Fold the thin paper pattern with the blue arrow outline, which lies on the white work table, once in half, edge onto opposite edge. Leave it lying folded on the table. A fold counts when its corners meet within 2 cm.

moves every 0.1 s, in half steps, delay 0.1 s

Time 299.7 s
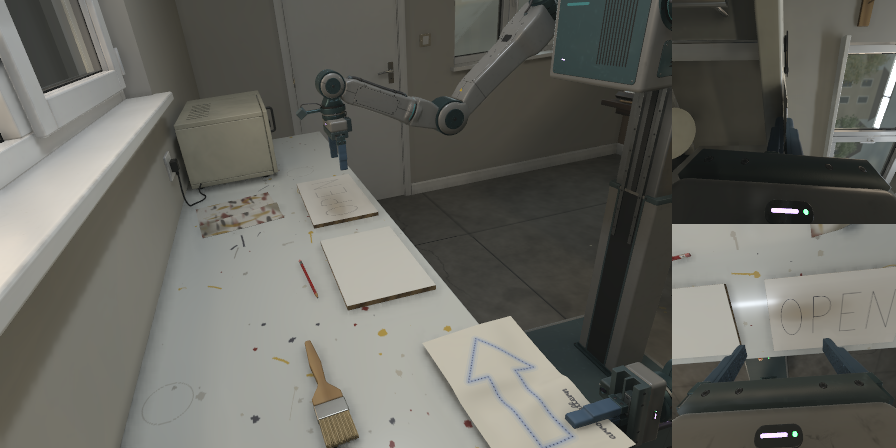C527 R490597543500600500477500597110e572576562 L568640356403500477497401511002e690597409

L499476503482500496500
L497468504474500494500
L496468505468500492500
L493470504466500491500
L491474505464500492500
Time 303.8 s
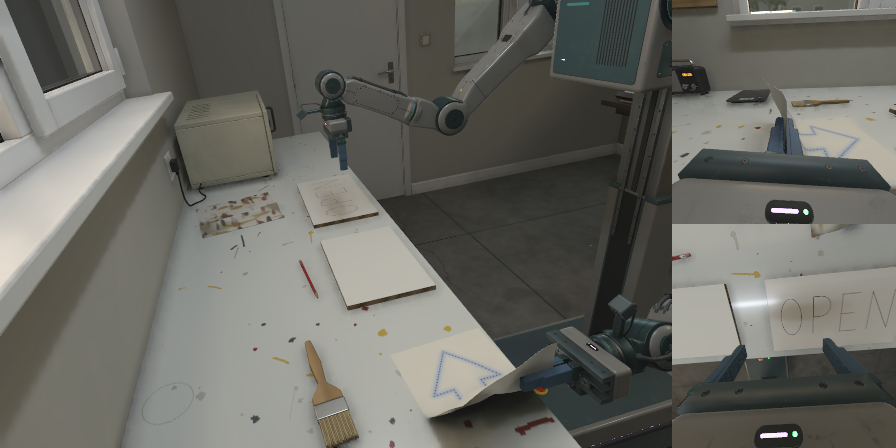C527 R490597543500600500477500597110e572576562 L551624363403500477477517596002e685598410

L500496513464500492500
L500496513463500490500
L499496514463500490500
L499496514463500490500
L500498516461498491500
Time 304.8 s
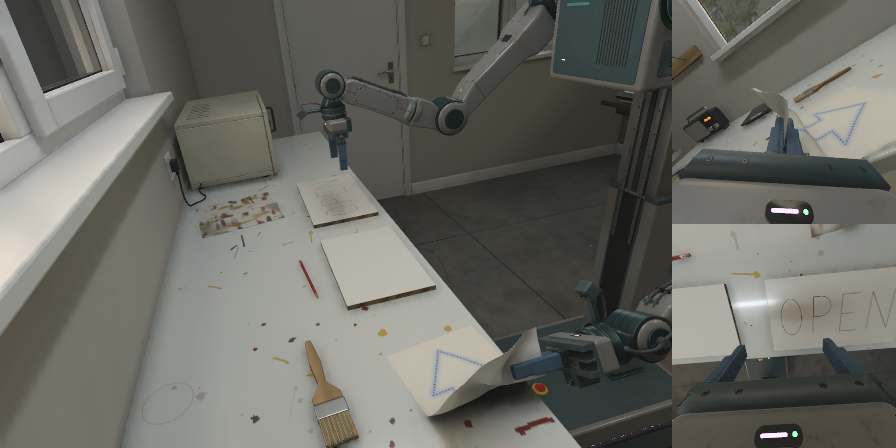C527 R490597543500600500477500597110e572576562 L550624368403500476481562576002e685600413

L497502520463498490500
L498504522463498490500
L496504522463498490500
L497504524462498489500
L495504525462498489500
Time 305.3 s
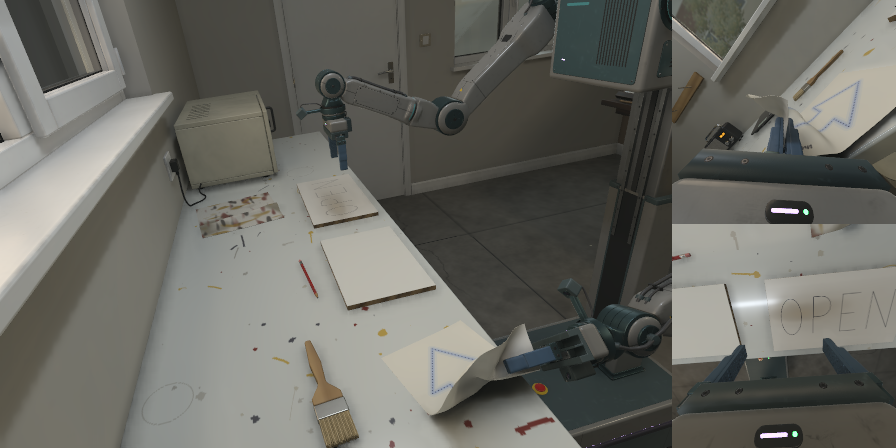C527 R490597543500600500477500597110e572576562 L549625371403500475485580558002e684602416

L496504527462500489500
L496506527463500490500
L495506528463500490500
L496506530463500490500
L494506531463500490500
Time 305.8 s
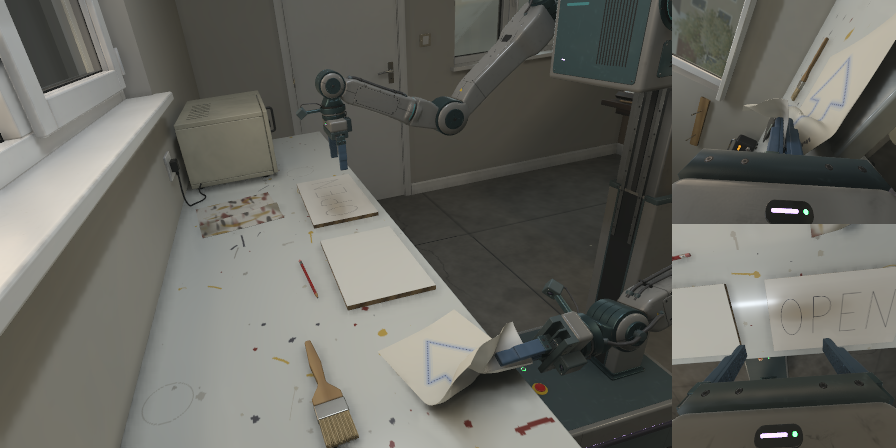C527 R490597543500600500477500597110e572576562 L548627376403500474491593535002e684604419

L496506530466500491500
L497506524473498492500
L498504517481500494500
hold
hold
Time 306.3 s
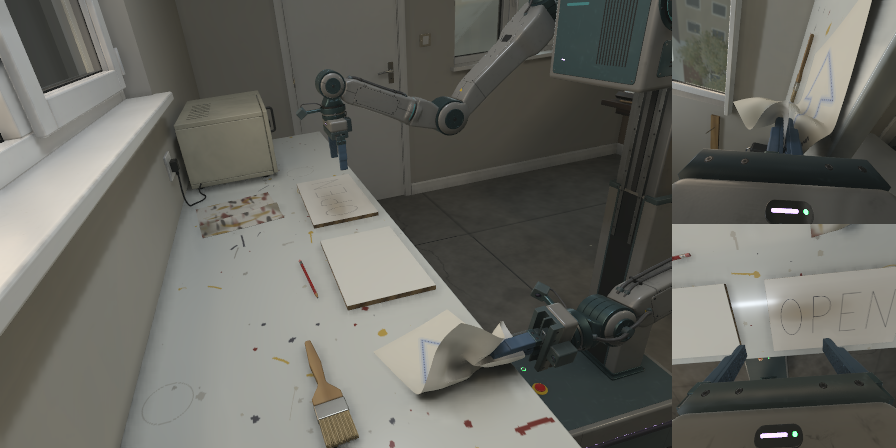C527 R490597543500600500477500597110e572576562 L547629381403500474496599515002e683606424

hold
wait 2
L502494504
L501488502
L499482503498498501500
L496472502496498502500
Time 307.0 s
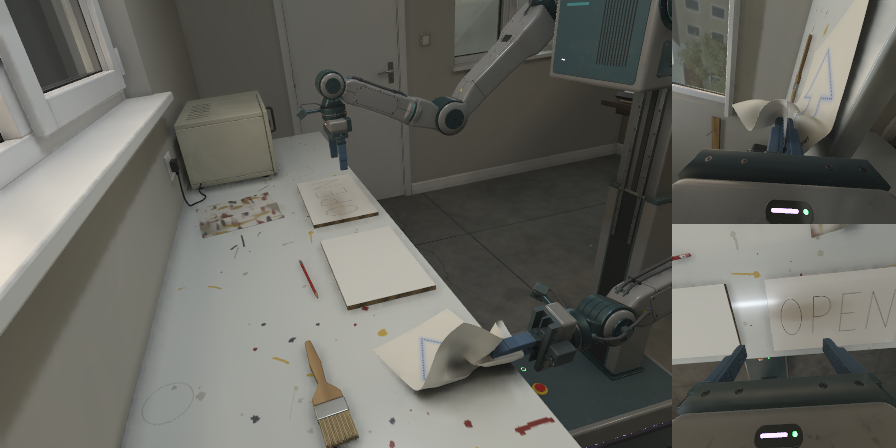C527 R490597543500600500477500597110e572576562 L547628381403500474496599514002e683606424

L495464503493498504500
L493458504491500505500
L492456507488500504500
L492456507486500503500
L490456507483498502500
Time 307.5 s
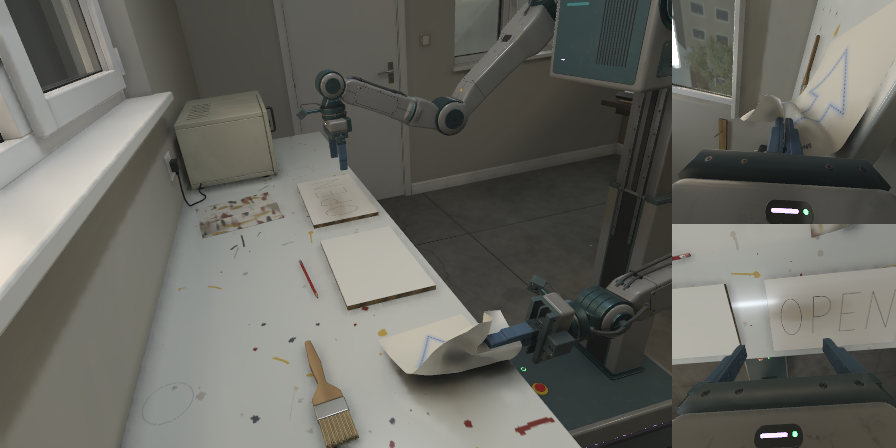C527 R490597543500600500477500597110e572576562 L545622381404497473494599510002e683606423

L489458506478498501500
L490458507475498500500
L490458507473498501500
L490458507472498499500
L490460507472498499500
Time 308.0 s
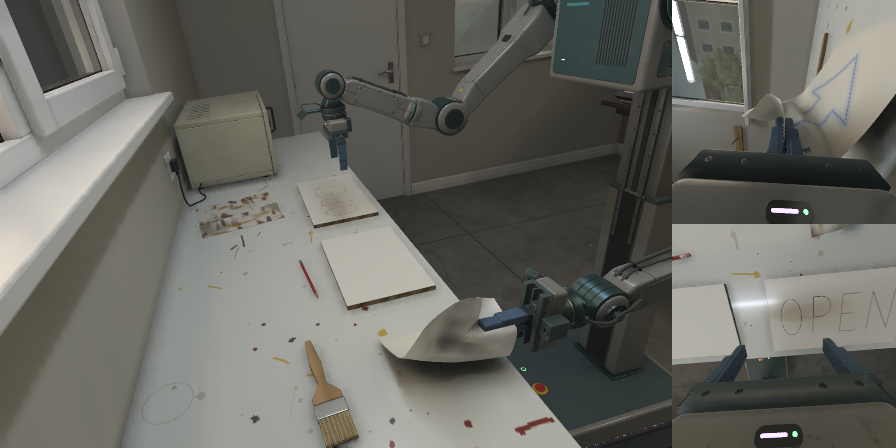C527 R490597543500600500477500597110e572576562 L543615382404492473493600496002e682605423

L493462508471498497500
L495466507474498498500
L497472506477498499500
L498480505484498500500
hold
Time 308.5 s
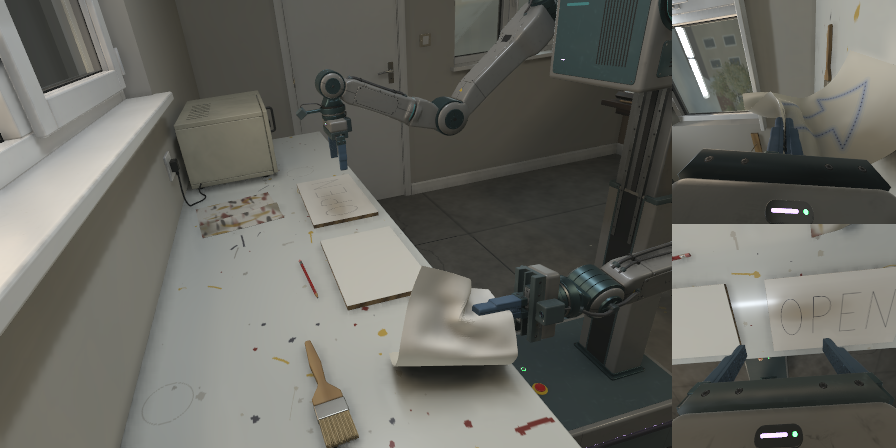C527 R490597543500600500477500597110e572576562 L541608383404489473495597477002e680605422

hold
hold
hold
hold
L504496500507502501500
L505498497518502504500
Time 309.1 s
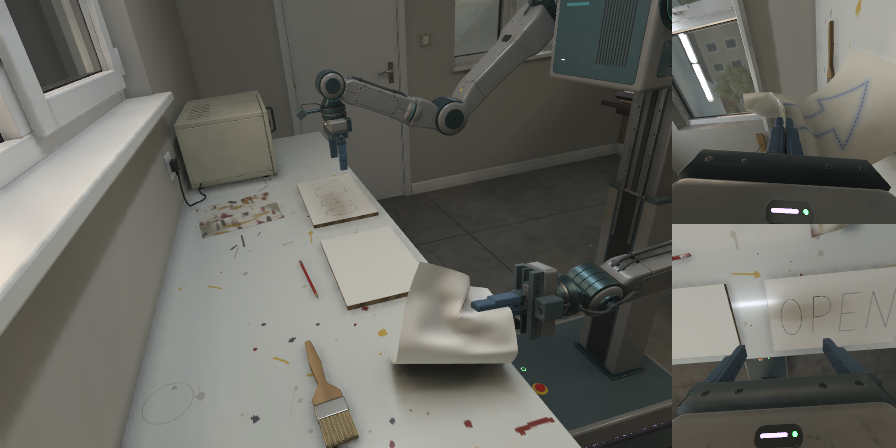C527 R490597543500600500477500597110e572576562 L541607383404488473495596474002e680605422

L506498494529504507500
L507498492537504510500
L506498490540504510500
L508498489542504511500
L507498487544506510500
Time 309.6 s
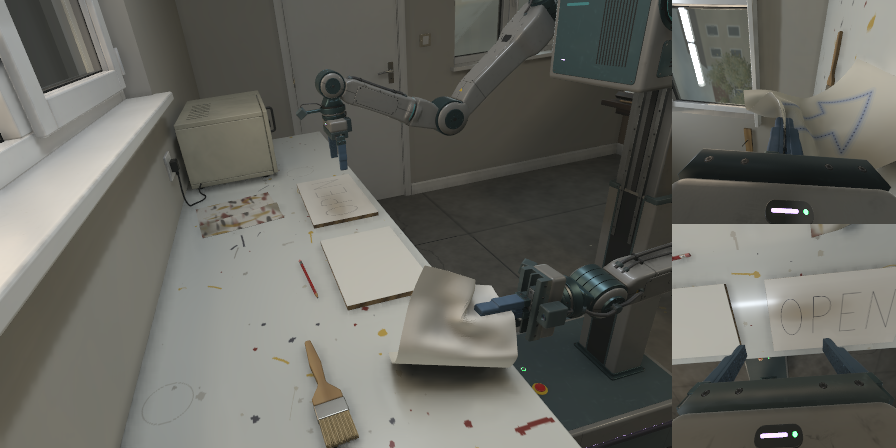C527 R490597543500600500477500597110e572576562 L542608381404489473489599499002e681605421

L508498486544506510500
L508500486544506510500
L508500486544504510500
L508500486545504512500
L509502484545504512500
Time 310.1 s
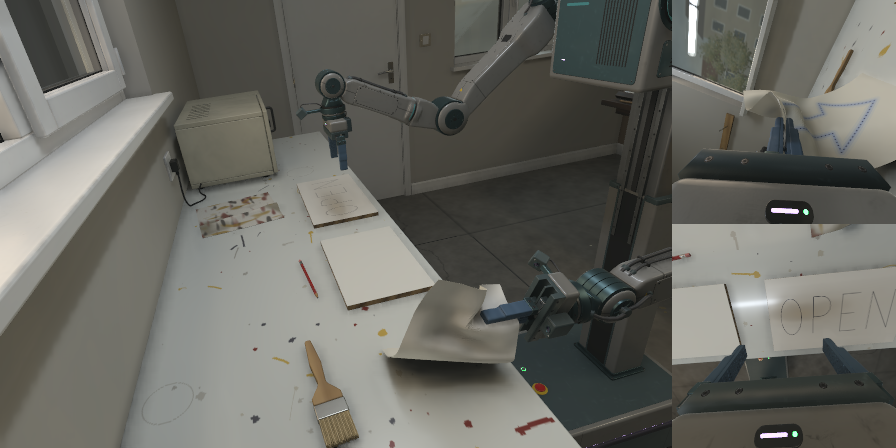C527 R490597543500600500477500597110e572576562 L543608378404490474482594530002e682603418

L508502482545504512500
L510504481544506510500
L510504481544506510500
L511504478544506510500
L511506478544504510500
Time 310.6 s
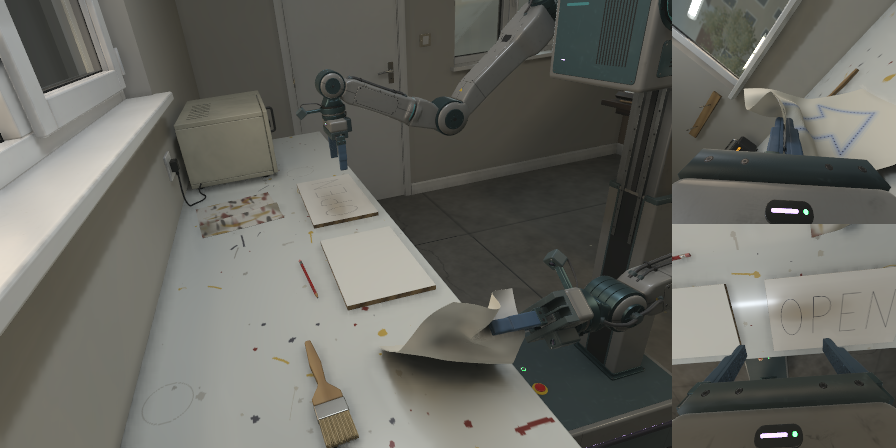C527 R490597543500600500477500597110e572576562 L544610373404491475477579558002e683602415

L511506478545504512500
L510506481547504511500
L510506481546504509500
L511508478546504509500
L511508478544504510500
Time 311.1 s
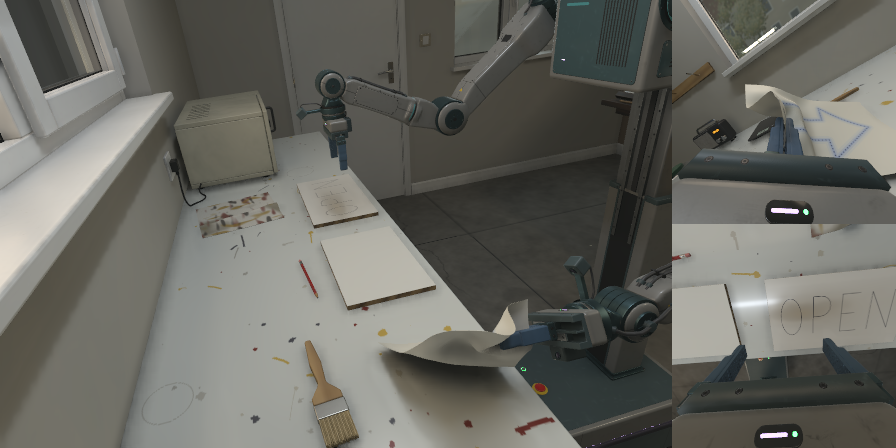C527 R490597543500600500477500597110e572576562 L546612369404492475475555580002e683600412

L510508481544504510500
L510510481546504509500
L510510481546504509500
L510510481543502508500
L509510484540502506500
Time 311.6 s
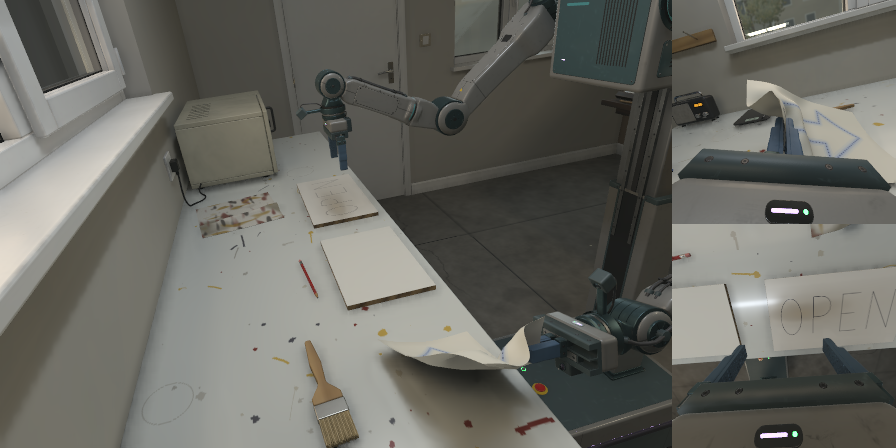C527 R490597543500600500477500597110e572576562 L548615364403494475475526593002e683599410

L508508486532502505500
L507504492522502504500
hold
hold
hold
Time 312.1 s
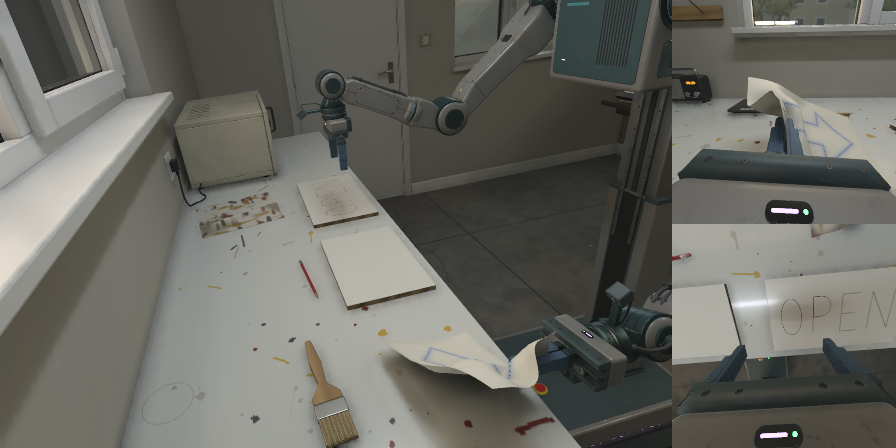C527 R490597543500600500477500597110e572576562 L548616362403496476475511596002e684598409

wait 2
L504500498508500502500
L504504495516500505500
L507510492528500505500
L508514489536500508500
L508516486541500508500
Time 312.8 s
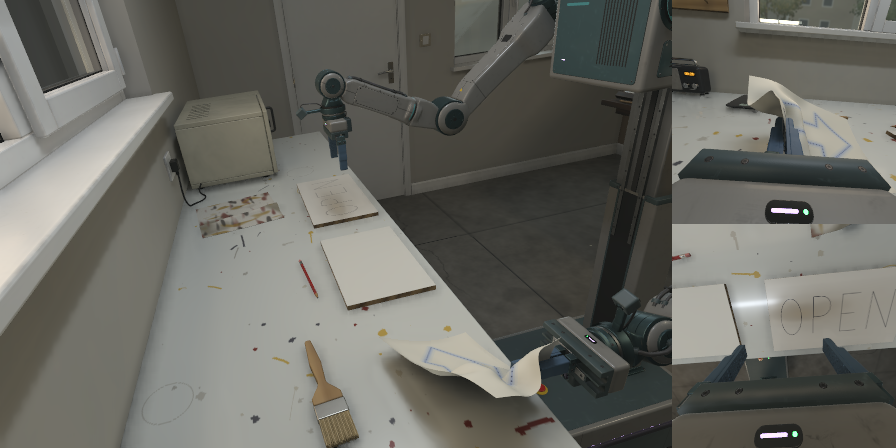C527 R490597543500600500477500597110e572576562 L549618361403496475475498597002e683598409

L508518486543500508500
L508518486543500508500
L508518486543502508500
L508518486544502510500
L509518488544500510500
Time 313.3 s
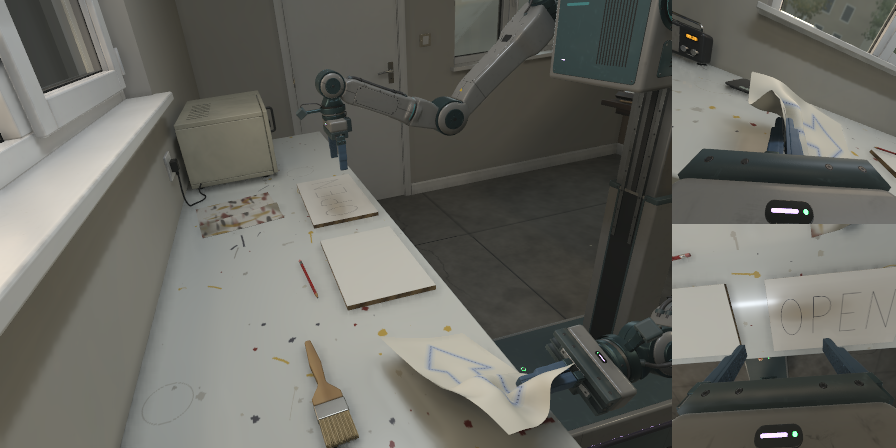C527 R490597543500600500477500597110e572576562 L550622358403498475477470593002e683598408

L509518488544500510500
L508518489541500509500
L508518489541500509500
L508520489544500510500
L508518489544500510500
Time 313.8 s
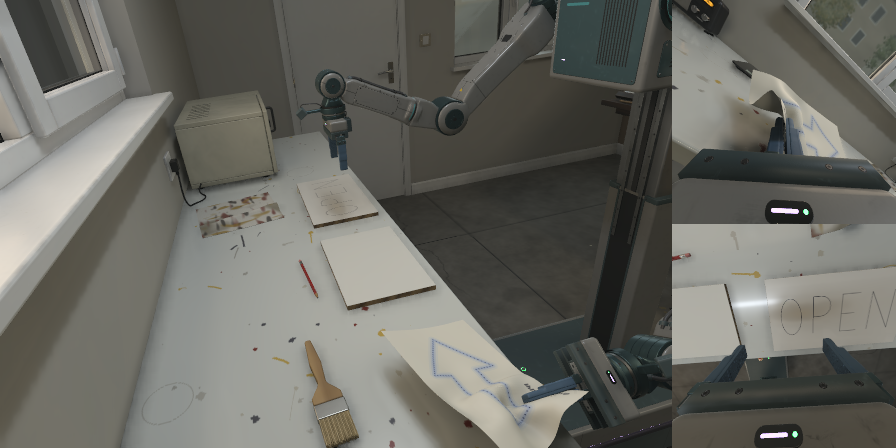C527 R490597543500600500477500597110e572576562 L552627354403499475480440578002e681598408

L507518492544500510500
L507516492542500511500
L505516493542500511500
L505514493542500511500
L505514493543500508500
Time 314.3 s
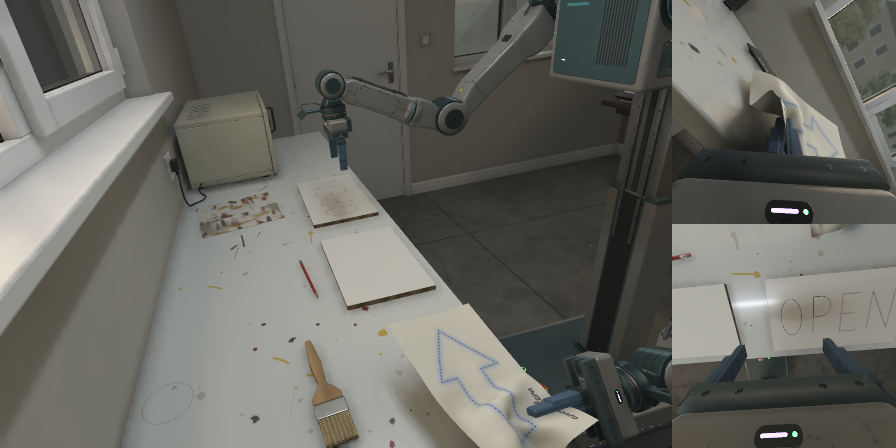C527 R490597543500600500477500597110e572576562 L552631352403500475485420558002e679598408

L506512494543500508500
L506512494541500509500
L505510497537500510500
L504508498532500508500
L503504501521500505500
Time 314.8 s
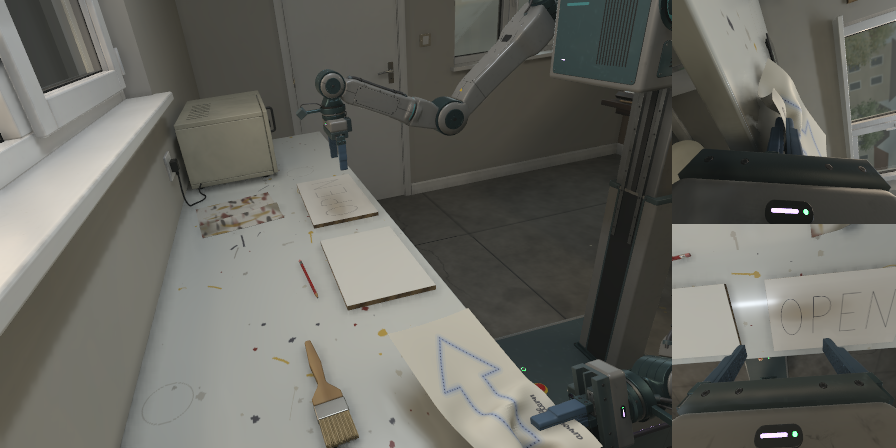C527 R490597543500600500477500597110e572576562 L553634351403501475491406533002e678598408

L503500501
hold
hold
hold
hold
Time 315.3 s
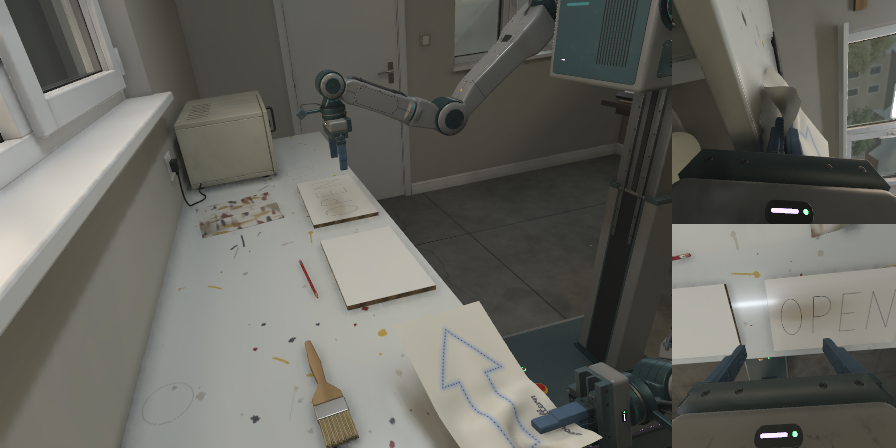C527 R490597543500600500477500597110e572576562 L553635351403501475492404527002e677598408

hold
hold
hold
hold
hold
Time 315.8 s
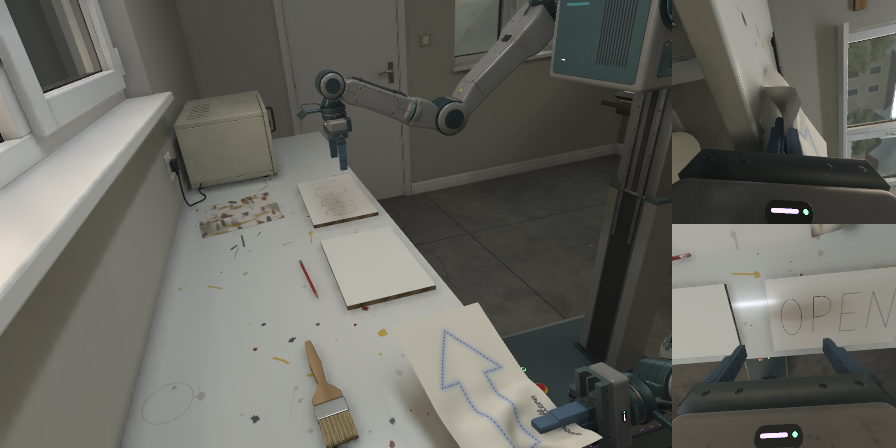C527 R490597543500600500477500597110e572576562 L553635351403501475492404527002e678598408

hold
L504496512503498501500
L511498524504496503500
L516498539504494503500
L521498552504492503500
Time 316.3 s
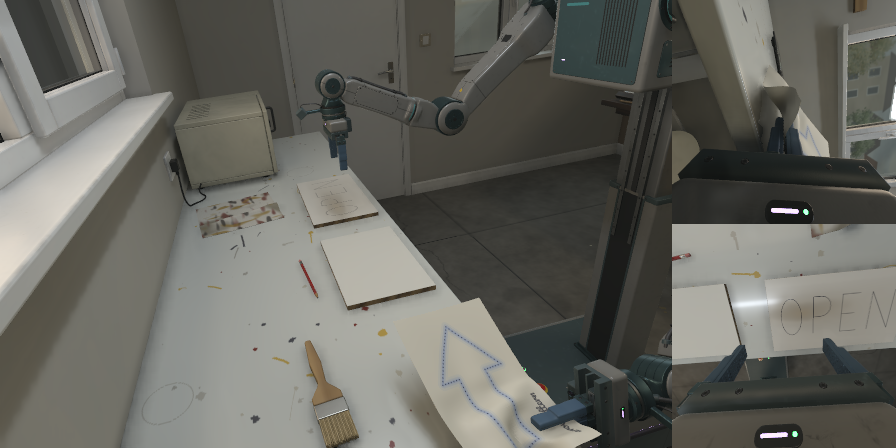C527 R490597543500600500477500597110e572576562 L554635352403501474492404526002e678598409

L523494560505490504500
L524496565506490503500
L524498565505490502500
L524498565504490503500
L522498566504490503500
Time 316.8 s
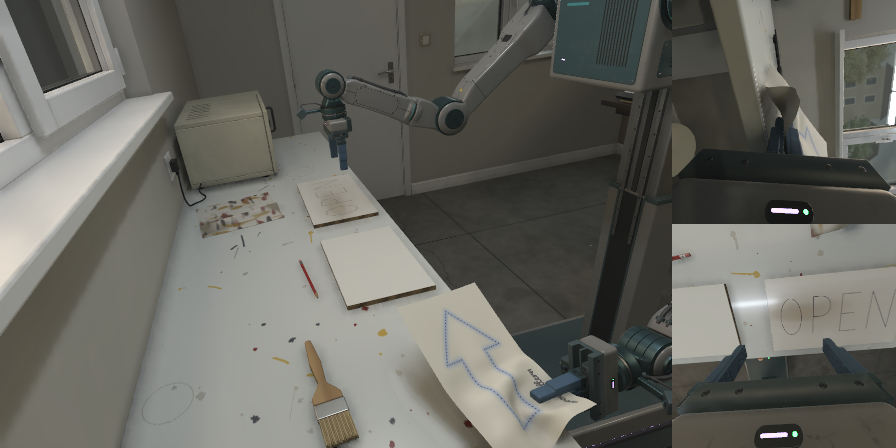C527 R490597543500600500477500597110e572576562 L558635364405500468492403522002e687601415

L522498566504490503500
L520496566504490503500
L520498566503490501500
L518500567500488500500
L515502565497490499500
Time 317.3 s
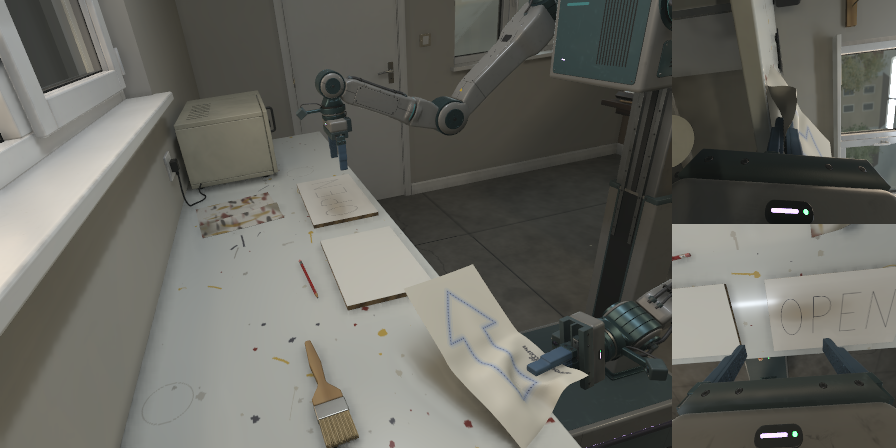C527 R490597543500600500477500597110e572576562 L562635376408500461492402519002e693605424

L510506556496490497500
L506506545495494498540
L504502528496496497540
L503500514497498499540
L503498505500500500540
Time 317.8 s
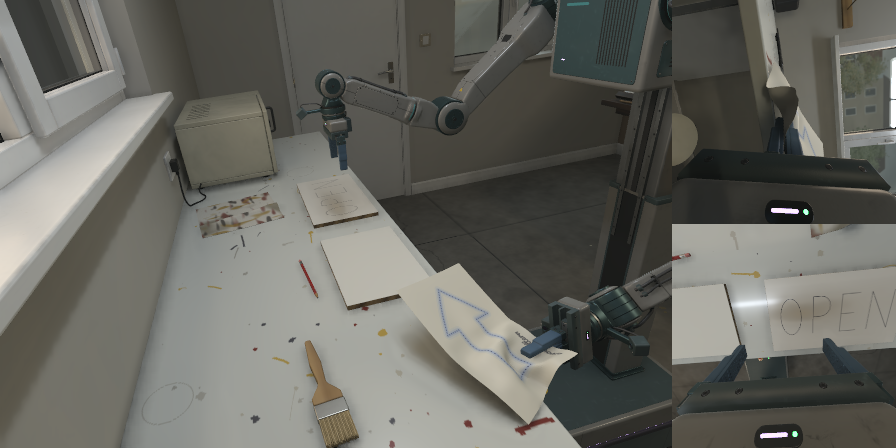C527 R490597543500600500477500597110e572576562 L564636386410500455489403521018e696608434

L502498504500500500540
L501498502500500500524
hold
hold
hold
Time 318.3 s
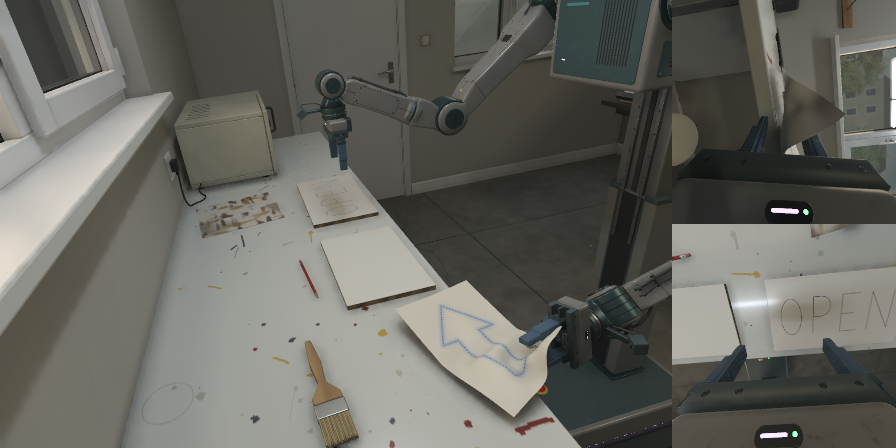C527 R490597543500600500477500597110e572576562 L564637386410500455489403521056e696608434

hold
hold
hold
hold
hold
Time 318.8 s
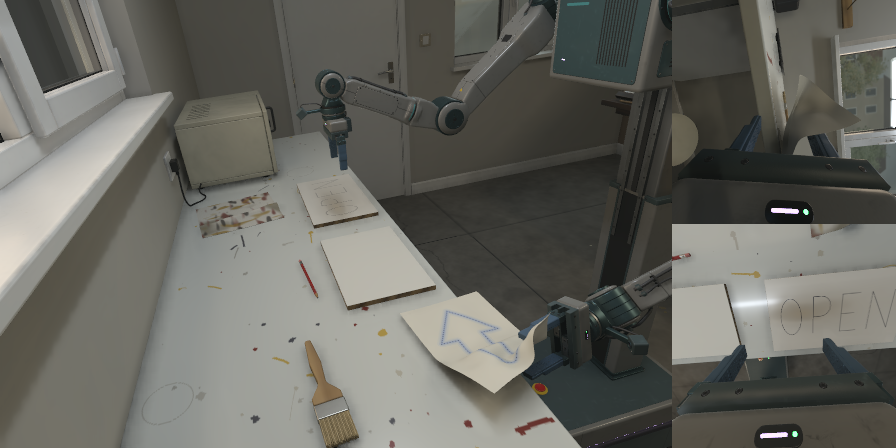C527 R490597543500600500477500597110e572576562 L564637386410500455489403521064e696608434

hold
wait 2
L501494502494502497504
L501490502485502494511
L498484501476506490500
L497480499470506487518
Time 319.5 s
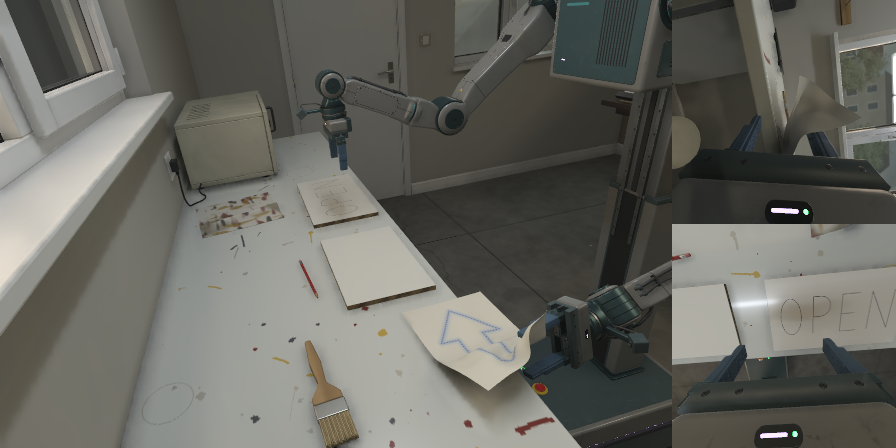C527 R490597543500600500477500597110e572576562 L564636386410500456488404526064e696608434

L496476497466508484500
L495476496465508485506
L497474495465510485500
L496474493465512485505
L498472492465512485500
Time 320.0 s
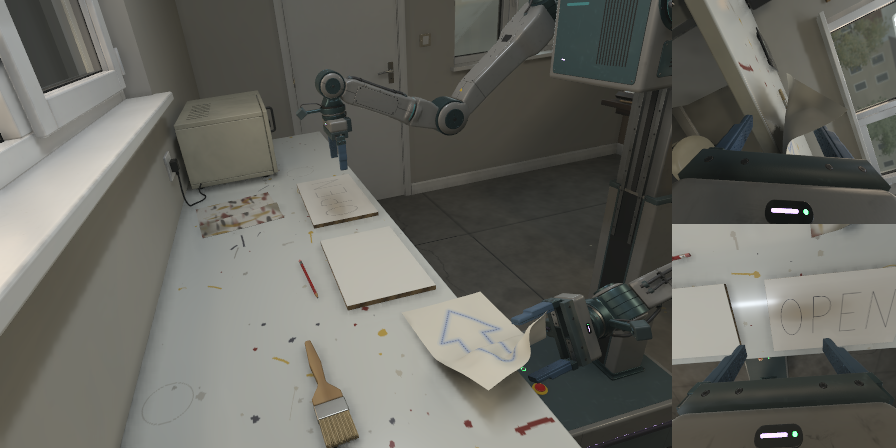C527 R490597543500600500477500597110e572576562 L562631385407500462480416550093e697606429

L497470490466512487503
L494470485468514488500
L489472479473514492500
L478478476484512495500
L467484477492510498500
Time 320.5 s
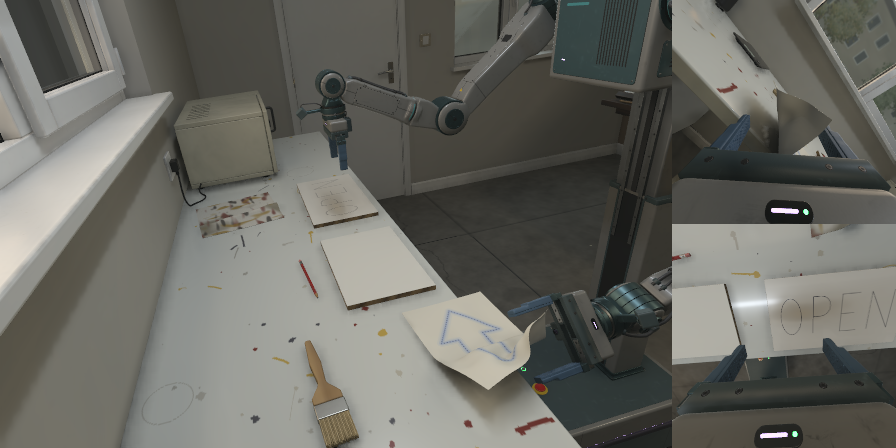C527 R490597543500600500477500597110e572576562 L560627381404500471479430568096e697603422

L465488482
L470492487503502501500
L483494493503500501500
L492496498
hold
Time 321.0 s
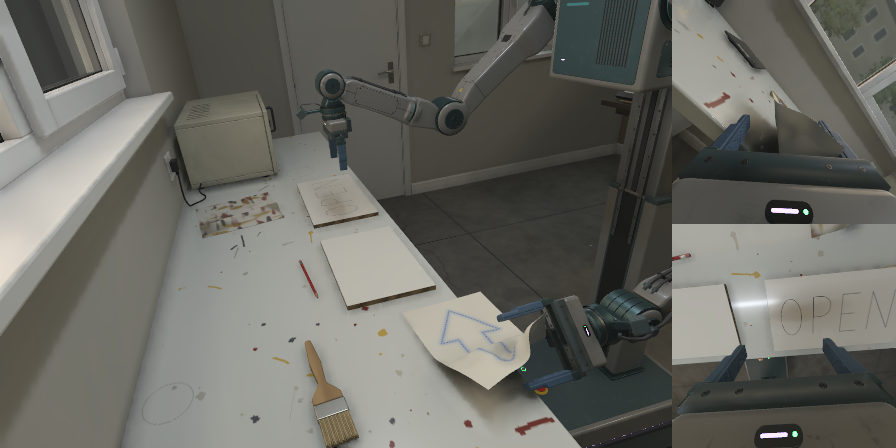C527 R490597543500600500477500597110e572576562 L555626378404500473481430568096e692603420

hold
hold
hold
L502496504500500500480
hold
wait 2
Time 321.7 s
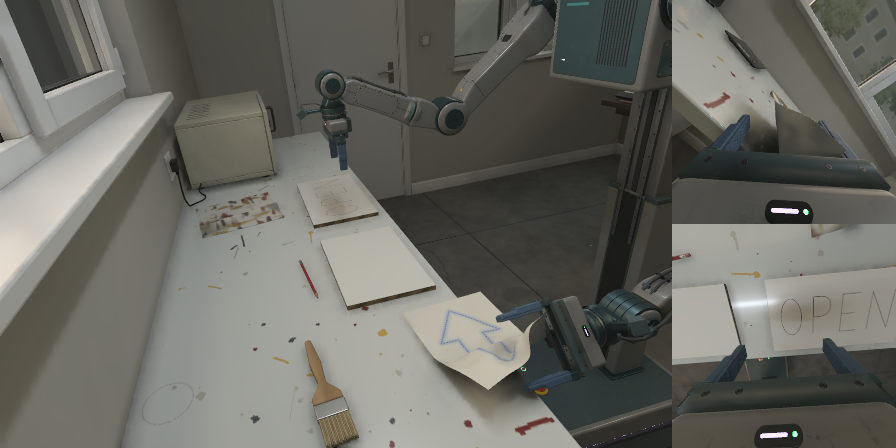C527 R490597543500600500477500597110e572576562 L555626378404500473481429568096e691603420

hold
hold
L501496502500500500480
hold
hold
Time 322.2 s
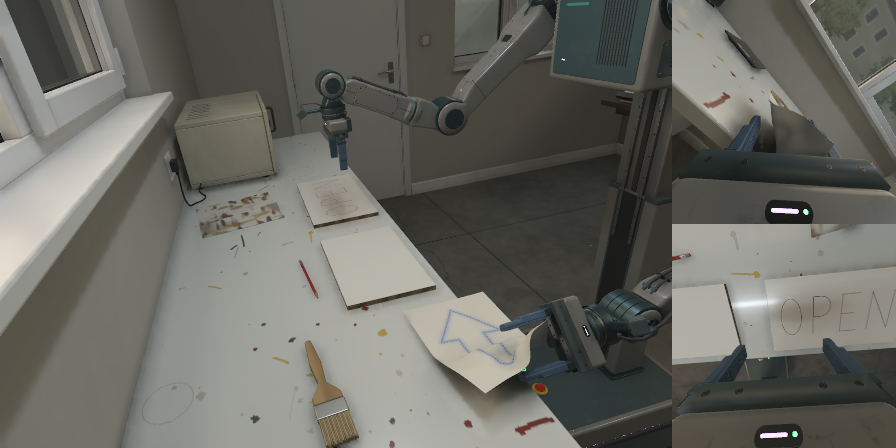C527 R490597543500600500477500597110e572576562 L555626378404500473481429568056e691603420

hold
L501496502500500500480
hold
hold
L504496503
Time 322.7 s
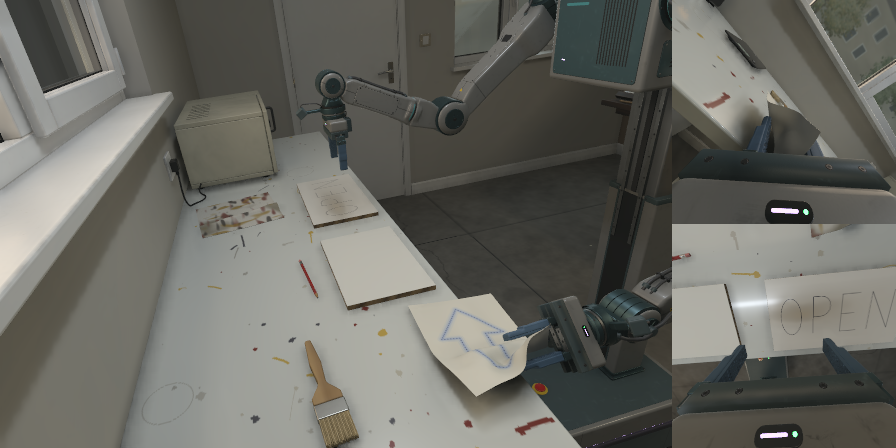C527 R490597543500600500477500597110e572576562 L554626378404500473481429568036e691603420

hold
hold
hold
L501496502498500501464
hold
hold
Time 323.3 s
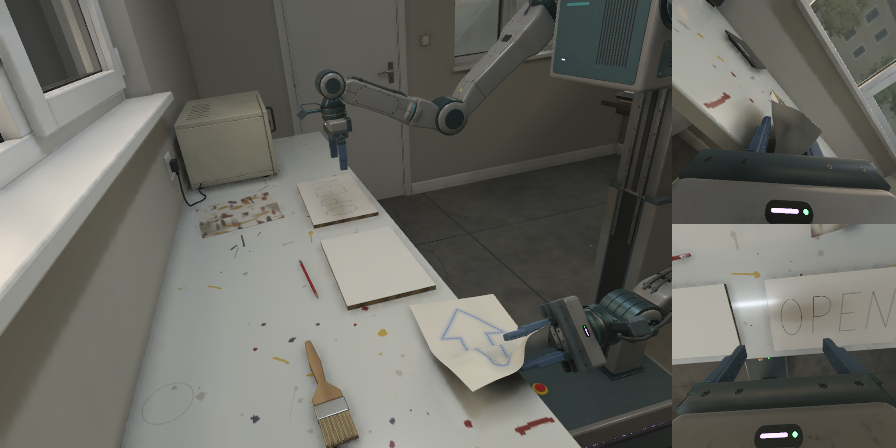C527 R490597543500600500477500597110e572576562 L555626378404500473481429568036e691603420

L502496504
hold
hold
hold
hold
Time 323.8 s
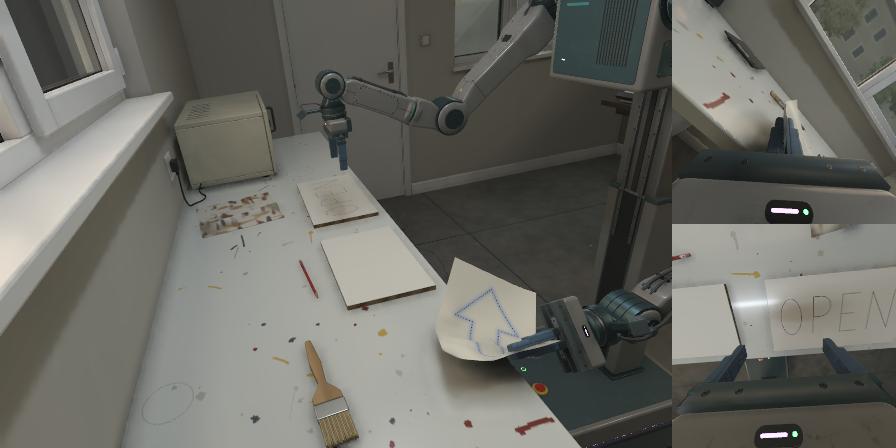C527 R490597543500600500477500597110e572576562 L555626378404500473481430569002e691603420

hold
hold
hold
hold
hold
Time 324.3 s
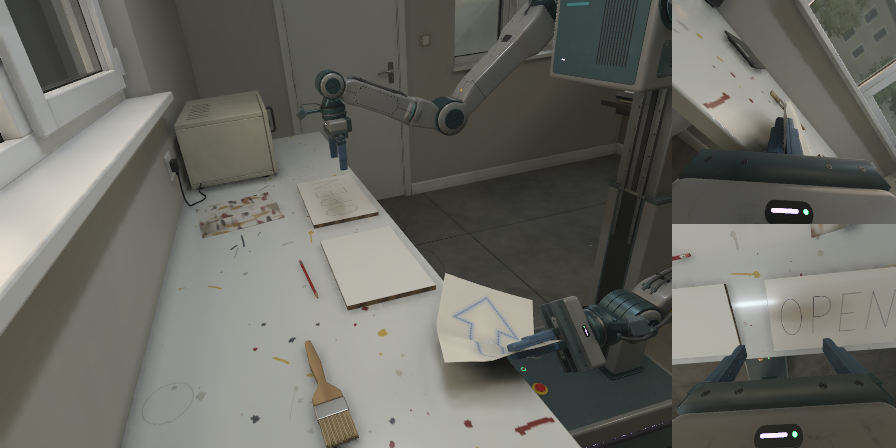C527 R490597543500600500477500597110e572576562 L555626378404500473481430569002e691603420

hold
hold
hold
L501488502505498504500
L501482502510496506500
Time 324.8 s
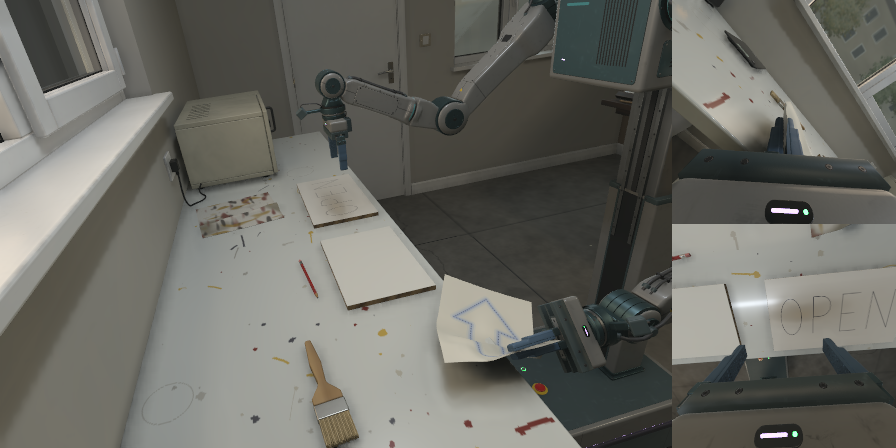C527 R490597543500600500477500597110e572576562 L555626378404500473481430569002e691603420

L500472500515492510500
L497468499518488513500
L493466499518484516500
L490466499518482516500
L486472499516478516500
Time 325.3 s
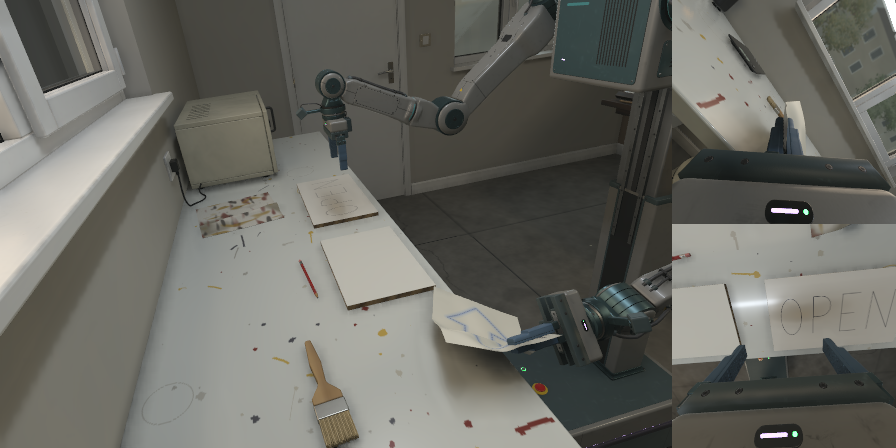C527 R490597543500600500477500597110e572576562 L554621378405496468482422560002e691604421

L480478497513478516500
L476484497509480513500
L470490496507486508500
L469498497500496504500
L470506500496504500500
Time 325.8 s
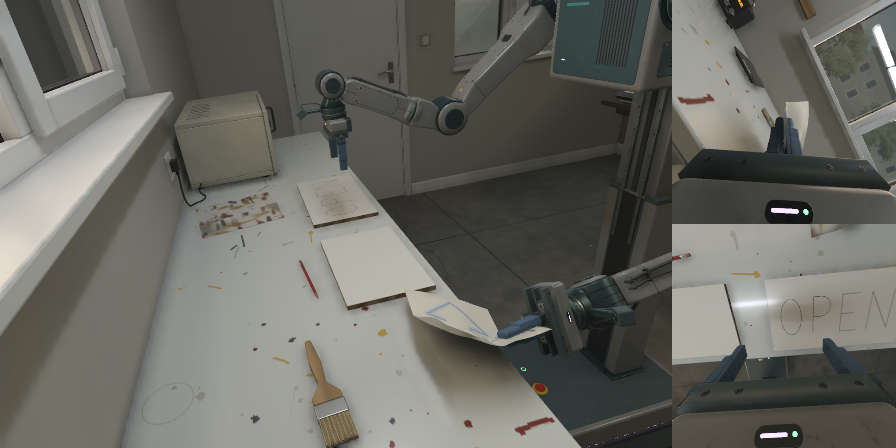C527 R490597543500600500477500597110e572576562 L549618377412491454483416551002e682607427

L475514504490510499500
L480518509486512496500
L486518512484512495500
L493516513484510495500
L497510511489508497500
